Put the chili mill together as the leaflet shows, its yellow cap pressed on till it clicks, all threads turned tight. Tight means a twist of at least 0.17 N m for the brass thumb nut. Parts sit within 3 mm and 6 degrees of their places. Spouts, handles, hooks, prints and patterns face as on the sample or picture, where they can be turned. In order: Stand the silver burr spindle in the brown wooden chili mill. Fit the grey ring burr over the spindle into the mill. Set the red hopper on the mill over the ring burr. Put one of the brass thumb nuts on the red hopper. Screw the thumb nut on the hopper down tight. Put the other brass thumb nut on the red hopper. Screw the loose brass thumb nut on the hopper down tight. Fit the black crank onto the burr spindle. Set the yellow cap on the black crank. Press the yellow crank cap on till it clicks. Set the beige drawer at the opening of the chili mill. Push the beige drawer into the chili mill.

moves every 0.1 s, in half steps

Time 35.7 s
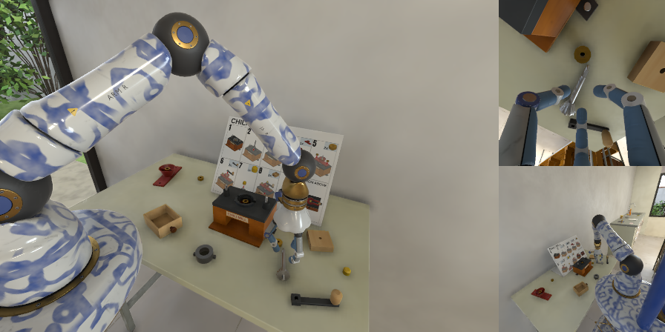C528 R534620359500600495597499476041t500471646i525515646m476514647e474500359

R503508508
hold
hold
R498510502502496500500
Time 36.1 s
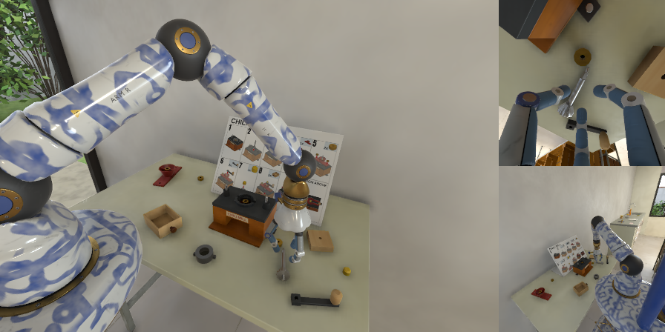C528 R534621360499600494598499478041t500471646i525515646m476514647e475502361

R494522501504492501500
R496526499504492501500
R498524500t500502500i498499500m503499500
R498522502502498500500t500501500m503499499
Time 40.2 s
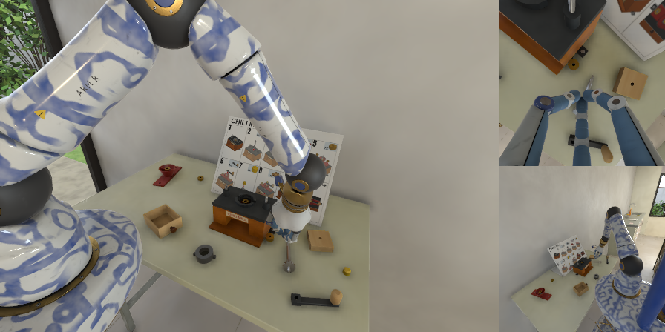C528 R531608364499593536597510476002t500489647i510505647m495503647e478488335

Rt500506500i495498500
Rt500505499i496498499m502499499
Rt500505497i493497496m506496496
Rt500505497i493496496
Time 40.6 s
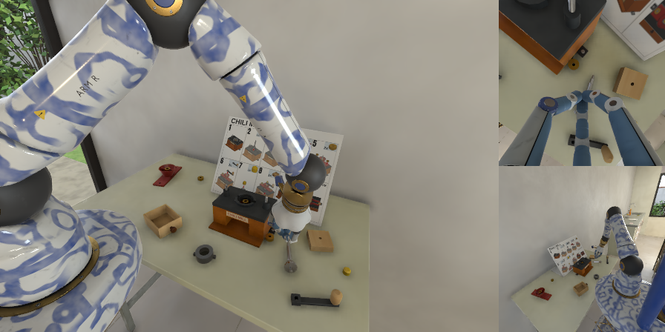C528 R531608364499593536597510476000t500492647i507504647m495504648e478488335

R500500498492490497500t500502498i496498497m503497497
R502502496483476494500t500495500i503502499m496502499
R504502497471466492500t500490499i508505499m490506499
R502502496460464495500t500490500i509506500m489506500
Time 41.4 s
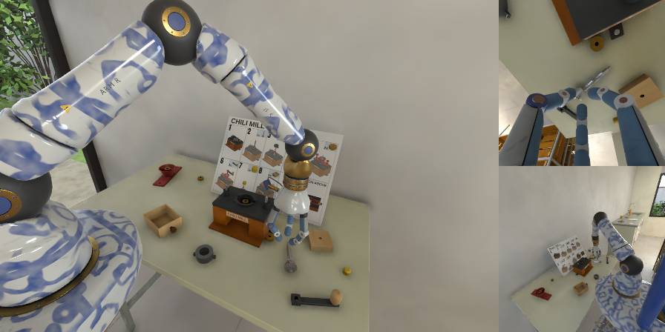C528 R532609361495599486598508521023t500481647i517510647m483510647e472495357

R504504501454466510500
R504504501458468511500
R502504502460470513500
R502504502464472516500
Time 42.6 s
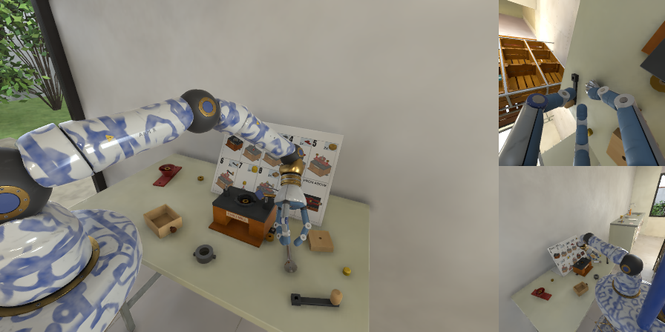C528 R534613361492563423541573555023t500481647i517510647m483510647e476532376

R512518503504464545500
R516524504505466543500
R514528502504474529500
R506528499502488514500
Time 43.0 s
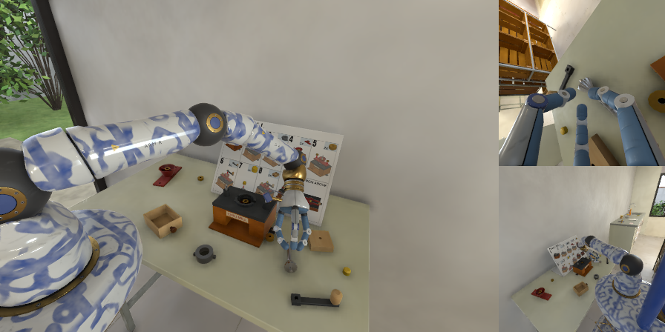C528 R537618361492564423508577563023t500481647i517510647m483510647e479539373

R500518500
R500506500500498500500
R500500500
hold
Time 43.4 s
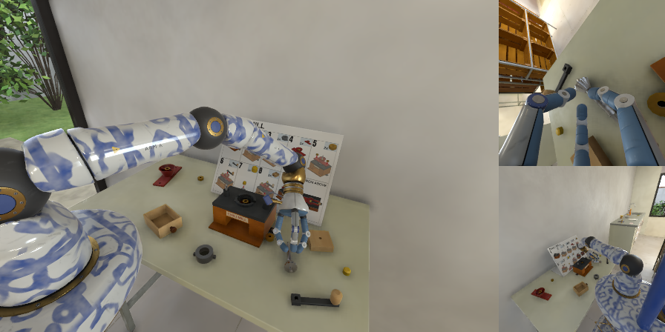C528 R536620361492563423506577563023t500481647i517510647m483510647e480541373

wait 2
R500500500
R500504500
R498508500502500500500
R496510499
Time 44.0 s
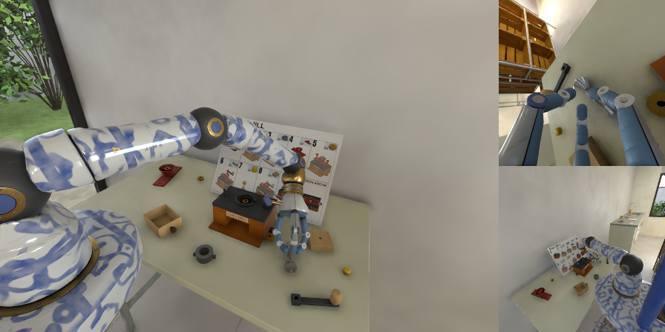C528 R536621361492564424506577564023t500481647i517510647m483510647e480541373

R498510500
R498510500
R498510500
R498512500
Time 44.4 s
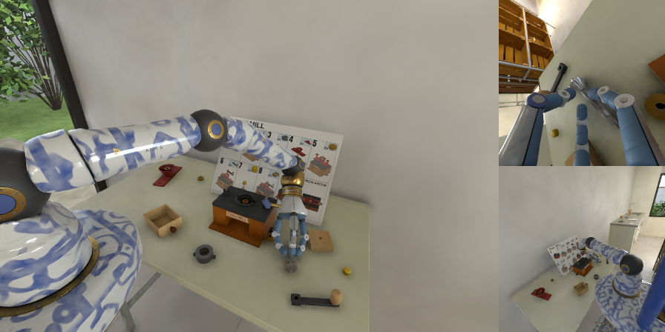C528 R536624361492564424506577564023t500481647i517510647m483510647e480542373

R500512500
R500510500
R500510500
R500512500
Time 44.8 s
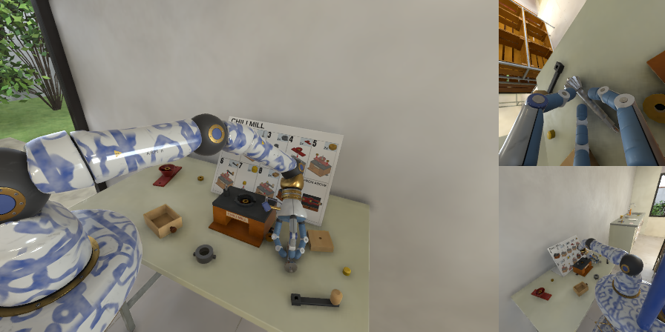C528 R536626361492564424506577564023t500481647i517510647m483510647e480545373

R500510500
R500506500
R500504500
R500506498
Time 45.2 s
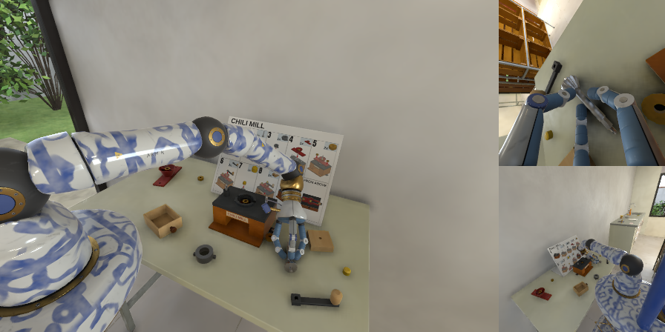C528 R536627361492564424506577564022t500481647i517508647m483508647e480546373

R500508498i500501500m500501500
R500498500i500502500m500502500
hold
hold
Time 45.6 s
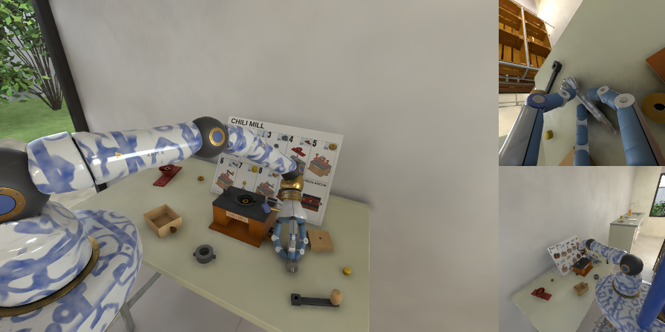C528 R536627361492564424506577564022t500481647i516509646m483509646e480546373

hold
hold
hold
hold
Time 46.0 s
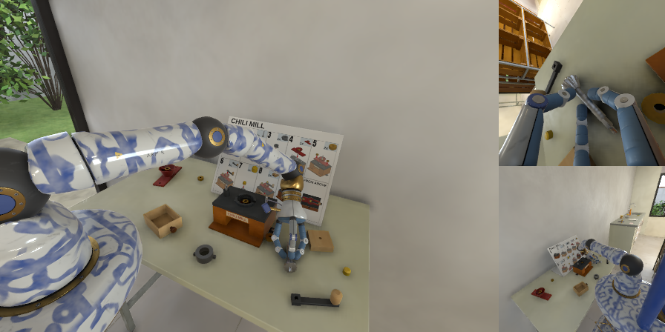C528 R536627361492564424506577564022t500481647i516509646m483509646e480546373

Ri501501501
hold
Rm499501501
R500502498t500506500i496498500m504498500
hold
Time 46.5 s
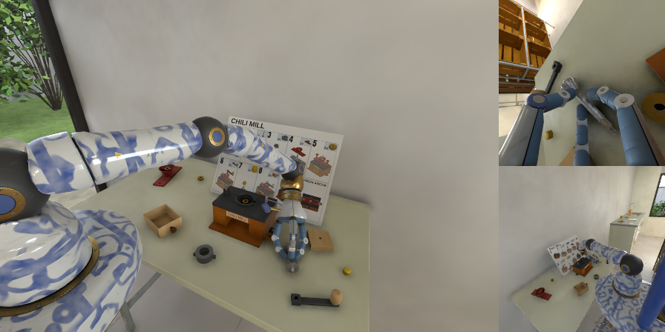C528 R536627361492564424506577564021t500482647i516509647m484509647e480546373

R498504498t500506500i495498500m505498500
Rt500502499i498499499m501499499
R500504500t500504498i495498498m504498498
Rt500506497i494497497m506497497
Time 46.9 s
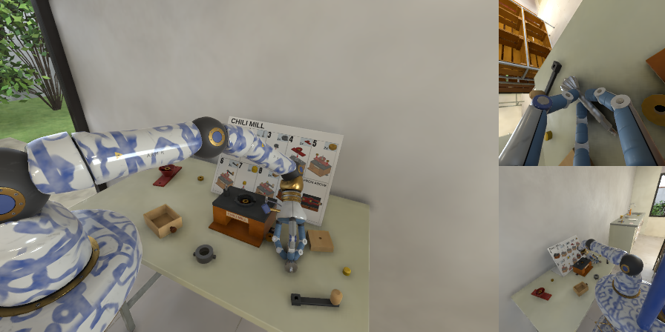C528 R536628361492564424506577564012t500486647i513507646m488507646e480547373

hold
Rm504498498
Ri494498497m504498498
Rt500507497i493497496m505497497
Ri492496496m507497497
Rt500508496i491496496m508496496
hold
R500502500
R500498500
R500492500
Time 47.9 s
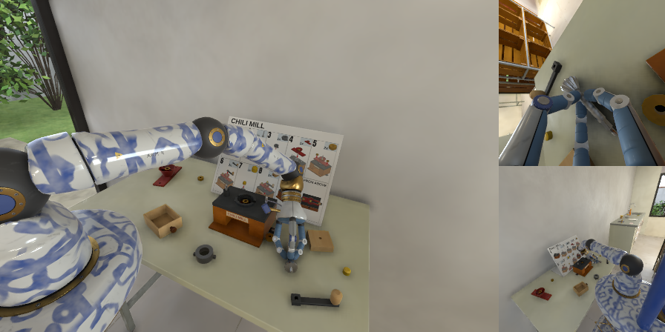C528 R536627361492564423506577564008t500490645i512506646m489505645e480546373

R500486498t500504498i492497496m507497497
R501482496t500500501i494497496m506498497
R499478494t500499501i493498496
R497478492m507499497
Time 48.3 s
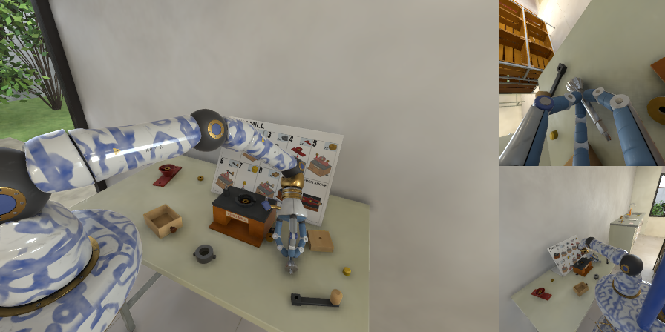C528 R536624360492564424506577564007t500491645i511505645m488505645e480542373

R497478490i496499498m504500498
R500482486t500501500i495499498m505499498
R500486486t500502499i494498497m506498497
R499492492t500504499i494498498m505497498
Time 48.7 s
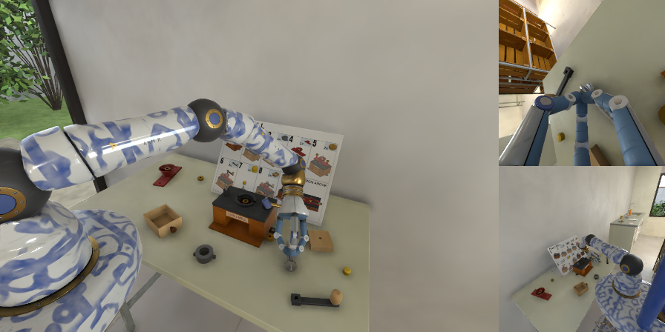C528 R535620357492564424506577564001t500492645i507504643m493504644e479536373

Rt500504498i494497497m506497497
Rt500501502i501501503m499501503
Rt500501502m499501503
Rt500502501i500500502m500500502
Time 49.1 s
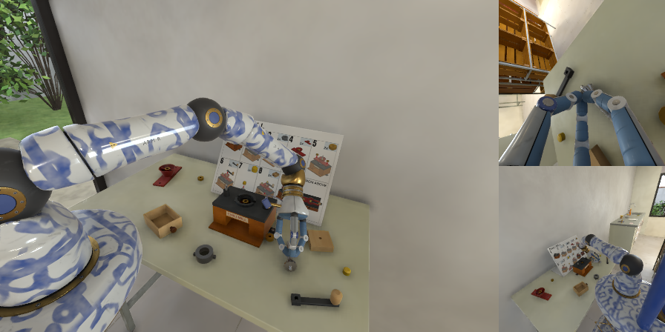C528 R535620357492564424506577564002t500492647i508505646m492505646e479536373

R500500500502500500500t500494500i504502501m496502501
R501500496506500499500t500488500i509505500m491505500
R499500494512500500500t500486500i512506500m488507500
R497498492516500498500t500490500i509505500m491505500
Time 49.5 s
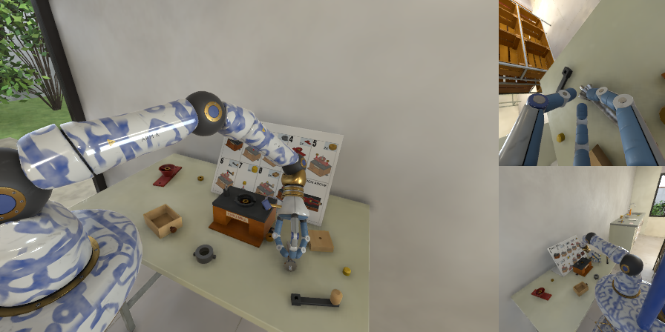C528 R535620357493569428507573568023t500480647i517509646m483510646e479532372

R497498492520500499500
R497500492520500499500
R499500490521500497500
R499500492518500498500
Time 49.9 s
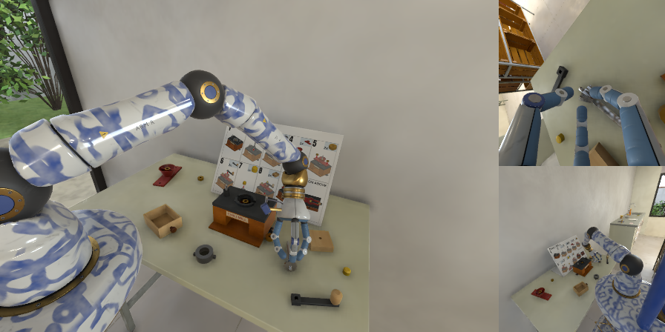C528 R535621355494579439508561579030t500477647i520511646m480511647e479522369

R499498494514500500500t500497500i503502500m497502500
R499500496508500499500
Rm498501500
hold
hold
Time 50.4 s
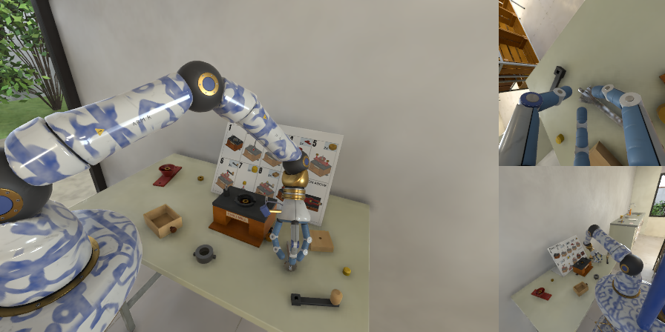C528 R535621354495582443508557582036t500474647i523513646m478513647e479517367

R502508500
R500518500
R500522500
R500520500
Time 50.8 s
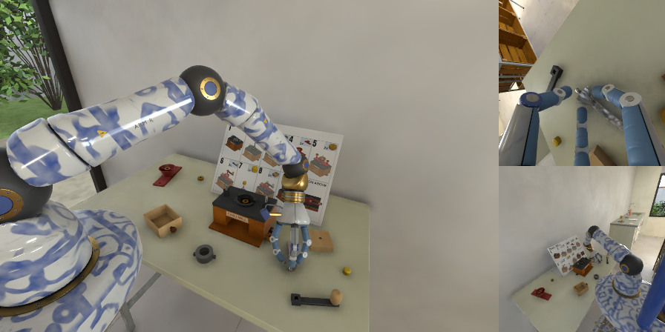C528 R535624355495582443508557582036t500474647i523513646m478513647e480520367

R500516500
R500512500
R500506500
hold
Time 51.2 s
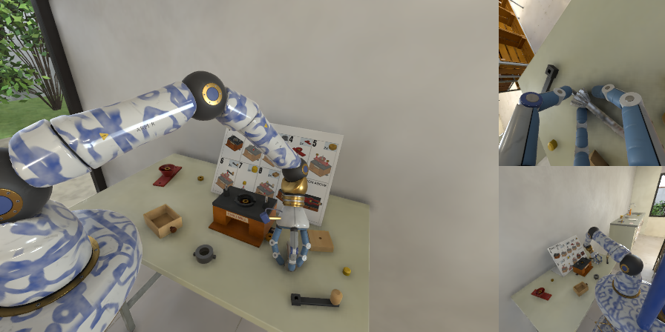C528 R535627355495582443508557582036t500474647i523513646m478513646e481522367

Rt500504500i498499500m503499500
Rt500505500i496498500m504498500
Rt500505500m504498500
Rt500505500i496498500m504498500
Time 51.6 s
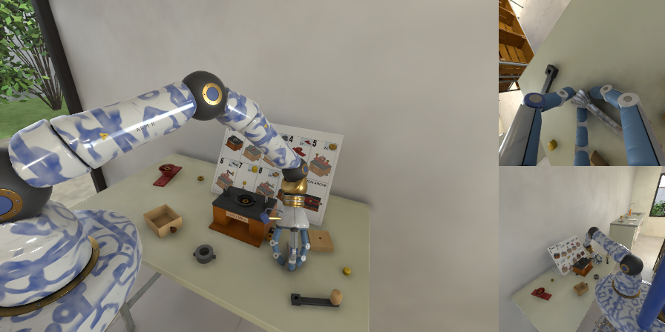C528 R535627355495582443508557582029t500478647i520511646m481511647e481522367

Rt500505500i496498500m504498500
Rt500506500i496498500m504497500
Rt500506499i496498500m500500499
Rt500507499i500500501m499500499
Rt500507499
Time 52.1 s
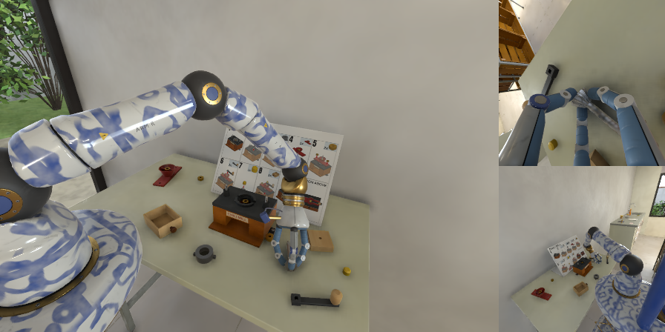C528 R535626355495582443508557581023t500483648i517510647m482511647e481522367

Rt500504498i497498498m503498499
Rt500507496i491495495m509495496
R500504500t500510495i486492493m513493495
Rt500512494i486492493m513493494
hold
Ri487493494
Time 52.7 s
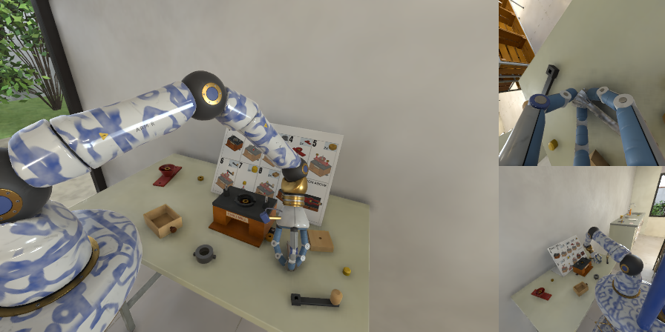C528 R535626354495582443508558581020t500483647i516509646m483510646e481522367

hold
hold
R500504502490500501500
R500506502479500503500
R500508502475500503500
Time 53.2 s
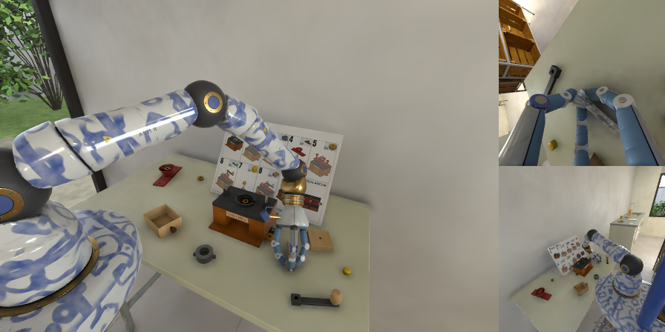C528 R535627355494576435507565575020t500483647i516508646m483509646e480527369

R500508500476500501500
R500506500484500500500
Rm512495496
hold
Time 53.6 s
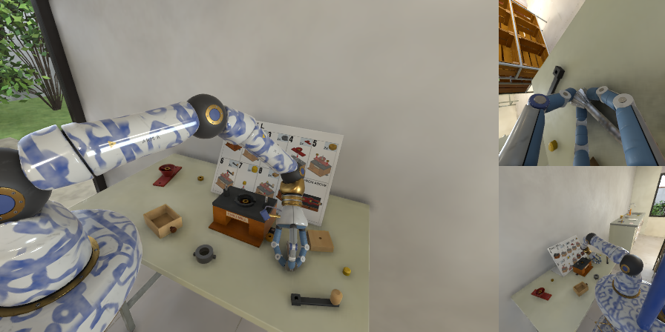C528 R535627355494570429507571570020t500482647i516508646m483509646e480534372

hold
R500498498506500501500
R501492496516500500500
R501486494524500499500
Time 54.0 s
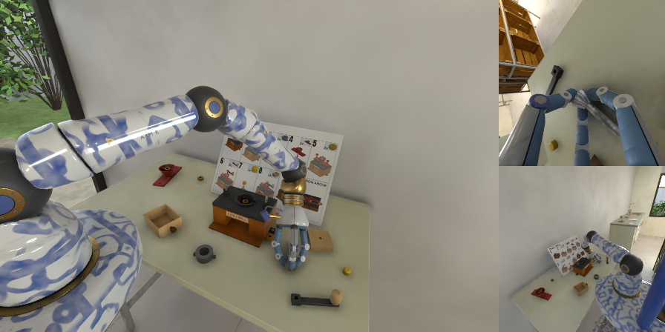C528 R535626354494576435507565575020t500484647i515509646m483511647e480529370

R501480496531500498500m512492494
R504478497533498496500
R510480497534494498500
R516482498534490498500
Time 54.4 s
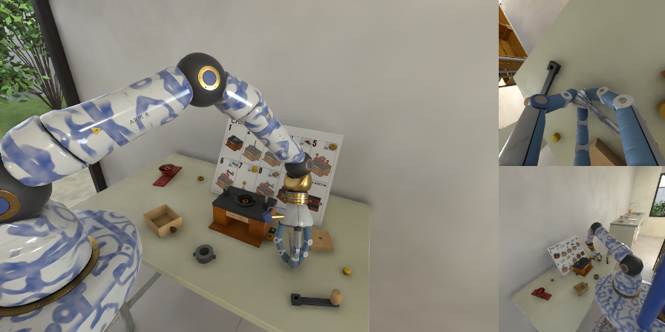C528 R537623354497590456506544589020t500484646i515509647m483511647e481514363

R522484501533486498500
R530486504528480500500
R536488505526474501500t500510496m513491493
R540490503520470503500
